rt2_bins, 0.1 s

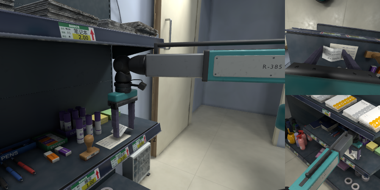R 643 -344 24, -1 -1 -100, 73 69 -1, 83. Camera 707 312 331, -20 -95 -23, -98 21 1

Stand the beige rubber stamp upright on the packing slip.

0 135 136 126 129 129 130 89
